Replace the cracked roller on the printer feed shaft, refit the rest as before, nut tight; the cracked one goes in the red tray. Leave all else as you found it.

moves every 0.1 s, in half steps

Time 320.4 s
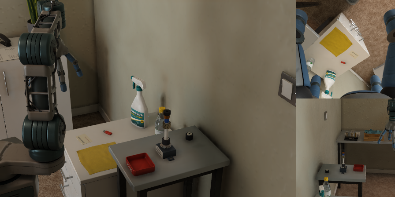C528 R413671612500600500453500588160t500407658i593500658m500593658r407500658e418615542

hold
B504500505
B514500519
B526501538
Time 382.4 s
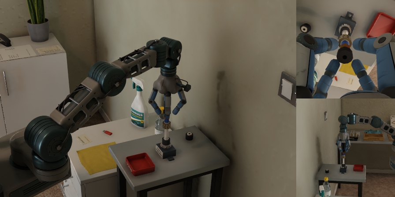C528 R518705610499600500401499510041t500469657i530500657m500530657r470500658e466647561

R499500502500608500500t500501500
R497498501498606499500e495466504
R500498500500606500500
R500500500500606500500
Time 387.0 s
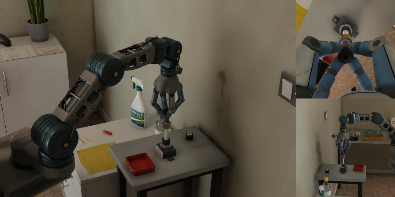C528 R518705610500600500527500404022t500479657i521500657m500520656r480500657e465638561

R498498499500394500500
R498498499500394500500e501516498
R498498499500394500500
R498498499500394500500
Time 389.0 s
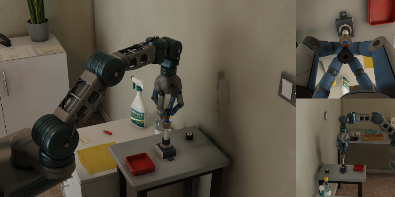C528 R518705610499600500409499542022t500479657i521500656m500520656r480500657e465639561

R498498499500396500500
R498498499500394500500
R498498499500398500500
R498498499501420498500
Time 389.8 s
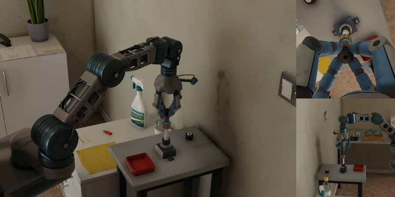C528 R518705610499600500422499437022t500479657i521500656m500520657r480500657e466642561

R498498499499476497500t500511495i483499491m501483492r515499492
Rt500513494i481499490m501482491r517499491
Rt500511495i484499492m501485492r514499493
Rt500509496i487499494m501488494r511499495
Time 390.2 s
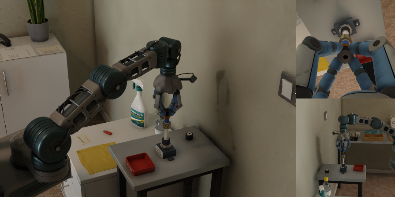C528 R518705610500600500432500426022t500479657i521500656m500520657r480500657e467650561

Rt500507497i490499495m501491496r508499496
R498498499500502500500t500502499i497500499m500497499r503500499
R498498499500506500500t500499500i501500500m500501500r499500500
R500498500500514500500t500497500i503500500m500503500r497500500
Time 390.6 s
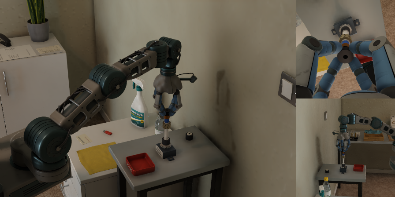C528 R518705610500600500431500428024t500478657i522500657m500521657r478500657e466649561

R500498500500530500500t500495500i505500500m500506500r494500500e506492497
R500500500500562500500t500493500i507500500m500508500r493500500
R500502500500588500500t500495500m500506500e501492498
R497500501500600500500i503500500
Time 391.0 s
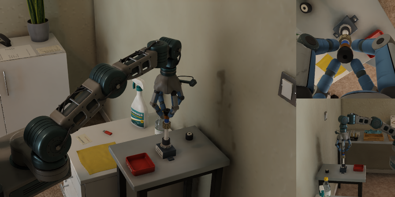C528 R518705610500600500411500454036t500472657i527500657m500527657r473500657e467648561

R500498500500602500500
R500498500500600500500
R500498500500600500500
R500500500500600500500
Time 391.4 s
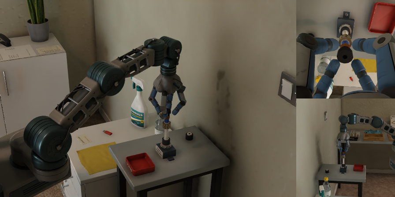C528 R518704610500600500407500536040t500470657i529500657m500529657r471500657e465647562

R500500500500600500500
R500500500500602500500
R499500502500600500500
R500500500500600500500e506474485
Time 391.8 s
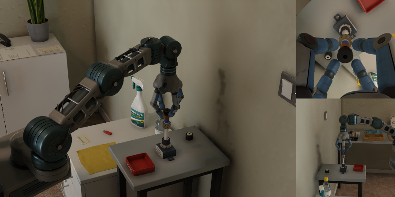C528 R518704610500600500456500590040t500470657i529500657m500529657r471500657e464649564

R500500500497600501500
R497498498499606502500
R499498502500604500500
R500498500501602498500e505462487
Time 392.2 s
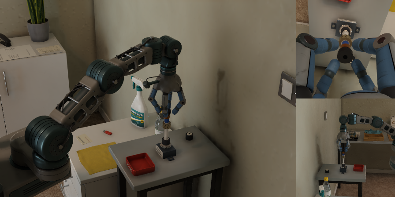C528 R518704610500600499520501598040t500470657i529500657m500529657r471500657e464647564

R501500498500592500500
R497498501502556501500
hold
hold
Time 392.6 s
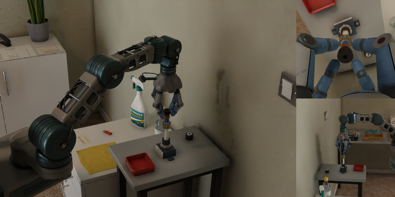C528 R518704610500600500567500575040t500470657i529500657m500529657r471500657e465641562

R501500498500500500500
hold
hold
Rt500506500i494500500m500494500r507500500
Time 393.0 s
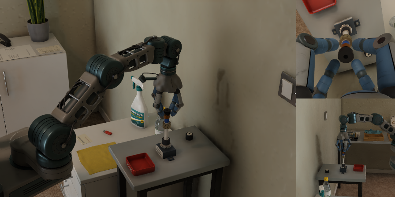C528 R518704610500600500567500574040t500470657i529500657m500529657r471500657e465641562

Rt500501500i498500500m500499500r502500500
Rt500505498i491500497m500492497r509500497
R500500500500498500500t500504500i496500500m500496500r505500500
Rt500503501m500497501r504500501
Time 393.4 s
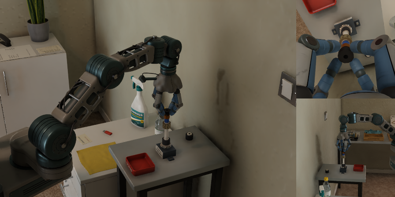C528 R518704610500600500567500575031t500474656i524500656m500525656r476500656e465641562

R500500500500494500500t500502502i499500502m500504502r497500502
R500500500500478500500t500504501i497500501
R500500500500458500500t500503498i495500498m500494498r506500497
R500500500500432500500t500508496i488500494m500485494r516500493
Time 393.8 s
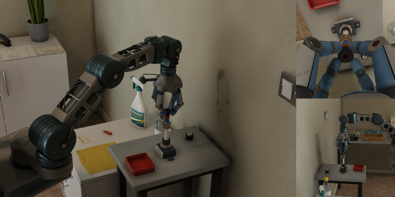C528 R518704610500600500553500585028t500478658i522500658m500526657r476500658e465641561

R500500500500412500500t500512493i481500489m500477489r523500489
R500498500500404500500m500481491e499500497
R500498500500402500500r520500490
R500498500500400500500
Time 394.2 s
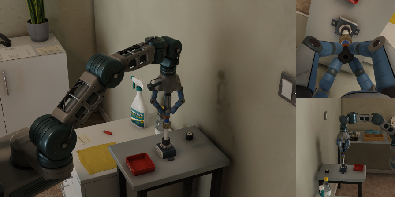C528 R518704610500600500488500599023t500480656i520500656m500521656r479500657e465640561

R500498500500400500500t500510495
R498496499500402500500e500502500
R498496499500402500500
R497494501500400500500
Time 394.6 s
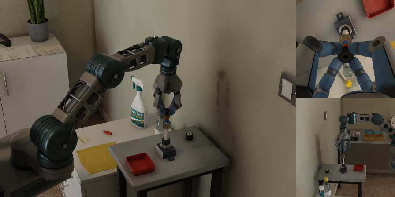C528 R518704610500600500431500572023t500480656i520500656m500521656r479500657e465640561

R497494501500400500500
R498494499500402500500
R500498500500408500500
R499498502500442500500
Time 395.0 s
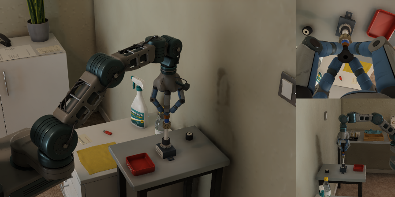C528 R518703610500600500400500500023t500480656i520500656m500521656r479500657e465640561

hold
R500500500500496500500
Rt500508497i486499493m501485493r517499492
Rt500506497i489499494m501488494r514499493
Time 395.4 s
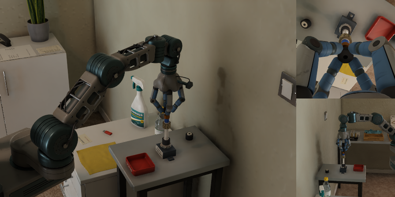C528 R518703610500600500400500490023t500480656i520500656m500521656r479500657e465640561

R498496499i489498494m501488494r514498493
R498484499t500506497i489498494m501488494r514498493
R501470498i488498494m501488494r514498493e496482502
R512464491i489498495m501488495r514498494
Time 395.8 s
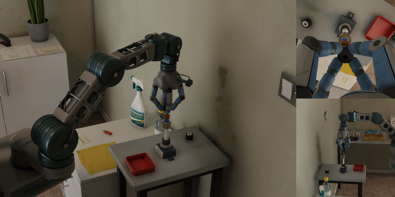C528 R518700610500600500400500490023t500479656i521500656m500521656r479500657e465638561

R525468478i489498495m501489495r514498494
R542480460i489498495m501489495r514498494
R555494447i489498495m501488494r514498493
R556514445i489498495m501488494r514498493e522488487
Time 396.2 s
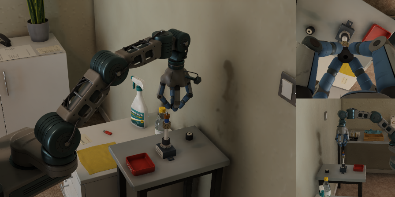C528 R526695602500600500400500490023t500479656i521500656m500521656r479500657e469637558

R552534452i489498495m501488494r514498493
R540558463i488497494m502487494r515497493
R533582468i488497495m502489495r514497494
R521596480t500507497i488497494m502488494r515497493
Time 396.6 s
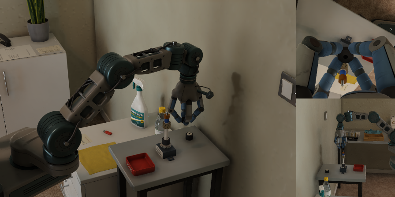C528 R535707593499600500400499490023t500479656i521500656m500521656r479500657e474639556

R511602490t500508496i486497493m502485492r517497491
R505604496t500509496i484497492m502483491r519497490e509538501
R501606498t500510496i483497492m502482491r520497490e511540504
R500602500i483497492m502483491r520497490e511542504
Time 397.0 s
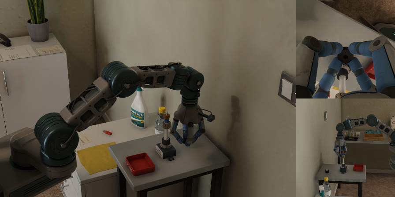C528 R537729592499600500400499490022t500479656i520500656m500521656r479500657e477647557

R499596502i483497491m502483491r520497489
R500582500i483497491m502483491r520497489
R498568499i483497491m502483491r520497489
R500546500i483497491m502483491r520497489
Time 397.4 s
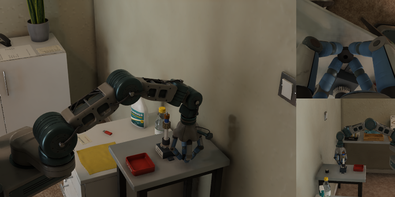C528 R537746592499600500400499490022t500480656i520500656m500521656r479500657e480654558

R500528500i483497491m502483491r520497489
R500514500t500506497i488497495m502490495r513497494
Ri488497495m502490495r513497494
Ri488497494m502489495r513497493
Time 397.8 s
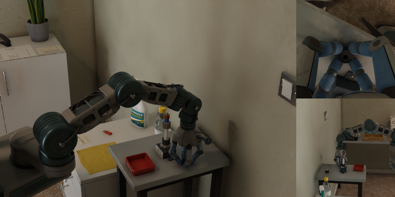C528 R537752592500600500400500490023t500479656i521500656m500521656r479500657e481656559

Ri488497494m502489495r513496493
Rt500505498i491497496m502492496r510497495
Rt500502500i497499499m501497499r504499499
Rt500499500i501500500m500501500r499500500
Rt500497500i503500500m500503500r497500500
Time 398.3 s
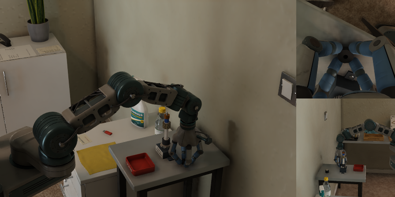C528 R537751592500600500400500490025t500478657i522500657m500523656r477500657e481656559

R500500500t500495500i505500500m500504500r496500500
hold
Rr496500500
Rt500498500i503500500m500502500
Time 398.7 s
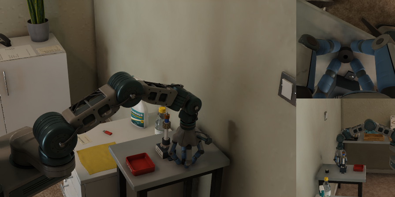C528 R537751592500600500400500490033t500474657i526500657m500526656r474500657e481656559

R500496500t500498501i502500501m500502501
R500482500i502500501m500502501r498500501
R500464500t500498501m500502501
R500440500500502500500t500499500
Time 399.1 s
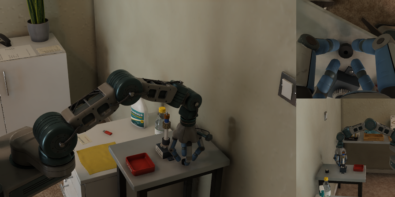C528 R537748592500600500400500490037t500472658i528500657m500528657r471500657e480654558

R500418500500504500500
R498402499500506500500
R497394501500506500500e483464490
R498392503500506500500
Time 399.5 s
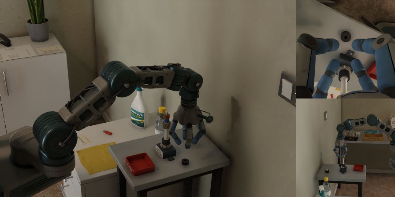C528 R537728592500600501400500494038t500471657i528500657m500528657r471500658e476645556

R495392504499506502500
R487396513499506502500
R478402522499506502500
R467420532500506500500
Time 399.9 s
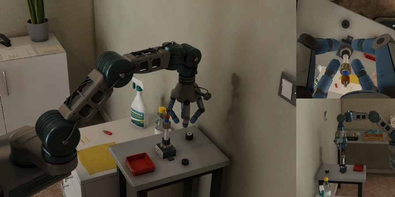C528 R533703595500600500400500500038t500471657i528500657m500528657r471500658e473637556

R458442543500506500500e477484515
R446468552499506502500
R441488556499506502500
R447508550500506500500
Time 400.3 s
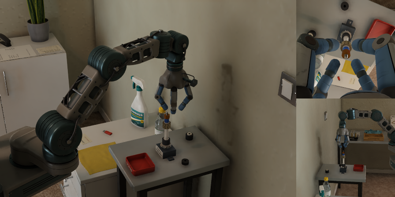C528 R522697606500600500400500504038t500471657i528500657m500528657r471500658e467633560

R460524537500506500500
R477540519499506502500
R492550509499506502500
R499544502500506500500
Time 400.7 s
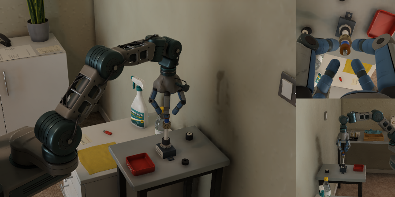C528 R518705610500600499400500508038t500471657i528500657m500528657r471500658e465634562

R500532500500506500500
R500516500
hold
hold
hold
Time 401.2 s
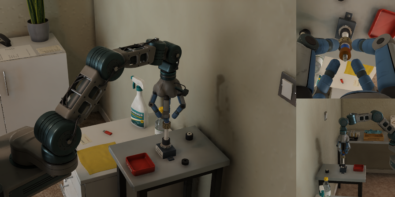C528 R518709610500600499401500511038t500471657i528500657m500528657r471500658e465635562

Rt500512500i488500500m500488500r513500500
hold
Rt500511500i489500500m500488500
Rt500504498i494500497m500494497r507500497
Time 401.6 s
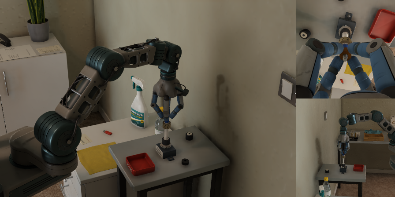C528 R518709610500600500401500511018t500482658i518500658m500518658r481500659e465634562

Rt500506496i490500495m500491495r511500494
Rt500508495i487500493m500488493r514500492
Rt500506497i491500496m500491496r510500495
hold
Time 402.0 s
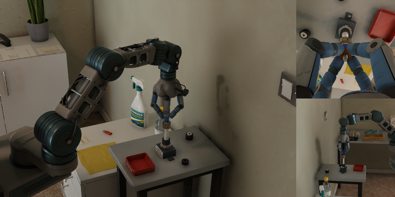C528 R518709610500600500401500511016t500482656i517500657m500517657r482500657e465635562

hold
Rm500491496
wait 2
R500492500
R500476500
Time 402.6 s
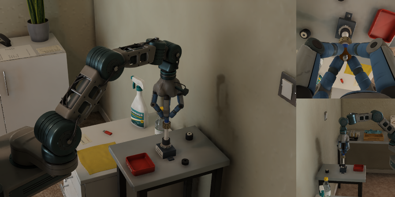C528 R518708610500600499401500511016t500482656i517500657m500517657r482500657e465634562

R500460500
R497446501
R490448506e489494496
R475460511
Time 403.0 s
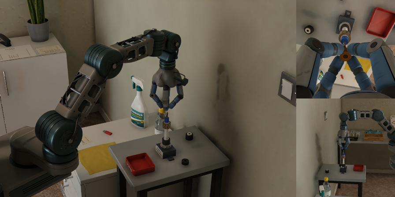C528 R516698611500600500401500511016t500482656i517500657m500517657r482500657e464632562

R451476520500500500500
R431488531
R422504533
R427524529
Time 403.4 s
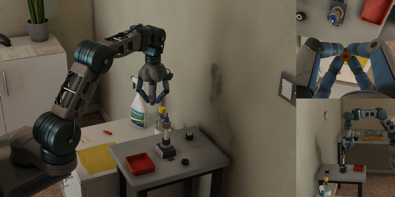C528 R502697617501600500401501511016t500482656i517500657m500517657r482500657e457629561

R439550524
R453572521
R466588515i489500495m500489495r511500495
R478598510t500507497i488500494m500488494r513500494e497526512
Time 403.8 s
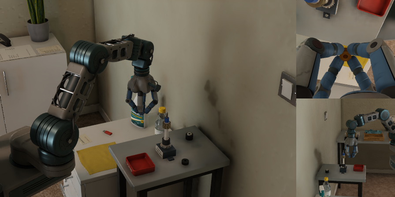C528 R493713621500600499401500511016t500482656i517500657m500517657r482500657e452630563

R488604505t500508497i486500493m500486493r514500493e504536516
R496604502m500487493
R500602500t500508496
R501600498
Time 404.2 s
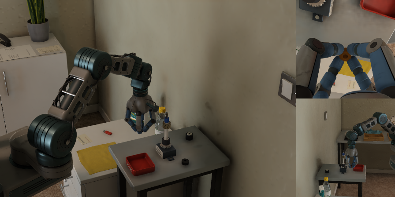C528 R492733621500600499401500511015t500483657i517500657m500517657r482500657e455637568

R501588498
R500574500
R500554500e506532510
R500538500e503524506
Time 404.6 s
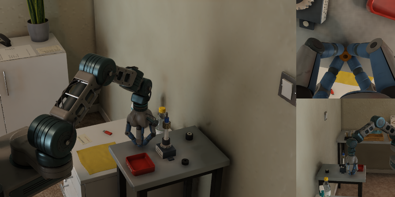C528 R492749621500600499401500511015t500483656i517500657m500517657r482500657e457644572

R500520500t500506498i489499495m500489495r512499494
R500508500t500505498i491499496m500492496r510499495
Ri491499496r510499495
Rt500506497i489499495m500490495r511499495
Rt500505498i491499496m500491496r510499496
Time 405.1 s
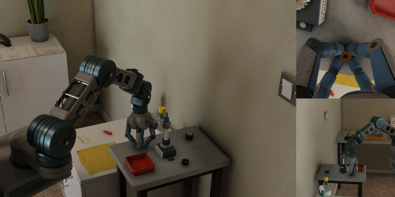C528 R492752621500600500401500511016t500482657i517500657m500517657r482500657e458646572

Rt500503499i495500498m500496498r505500498
Rt500499500i501500500m500501500r500500499
Rt500498500i502500500m500502500r498500500
Rt500496500i504500500m500504500r496500500
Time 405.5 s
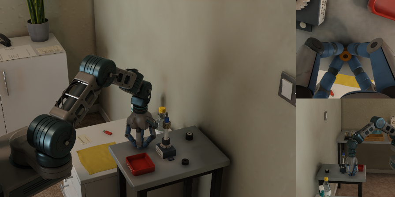C528 R492752621500600500401500511018t500481657i518500657m500519657r481500657e458646572

Rt500494500i507500500m500506500r494500500
Ri507500500r493500500
Ri507500500r493500500
Ri503500500r495500500
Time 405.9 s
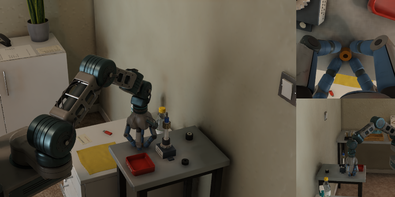C528 R492752621500600500401500511029t500476657i524500657m500524657r476500657e458646572

R500492500i501500500r499500500
R500476500
R500454500t500502499i496500499m500496499r504500499
R500432500t500506497i491500496m500490496r509500496
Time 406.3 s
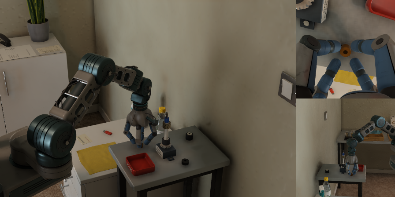C528 R492746621500600500401500511030t500475657i526500657m500524657r474500657e457643571

R500414500t500501499i498500499m500498499r502500499
R500402500t500498501i502500501m500504501r498500501
R503396499r496500503e483468474
R503394499i503500502
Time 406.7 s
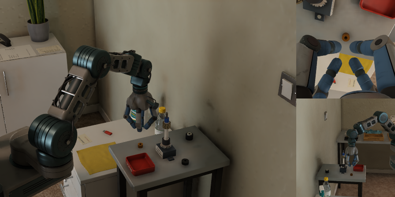C528 R492729621500600500401500511027t500476656i523500656m500522656r477500656e453635566

R508396498t500499501m500502501
R517398494
R531410486
R543424482
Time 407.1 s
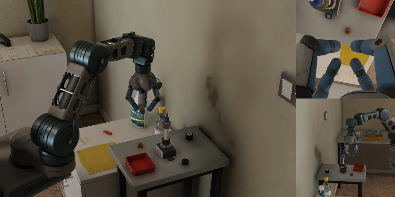C528 R496705619500600500401500511031t500475658i525500657m500525657r475500658e453629562

R560448477
R573470471
R575490468e540520503
R568506471
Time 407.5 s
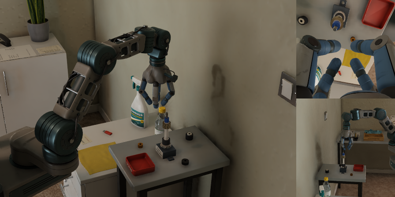C528 R510697613500600500401500511032t500475658i525500657m500526657r475500658e460630561

R553522478
R533536487
R515548495
R505558496
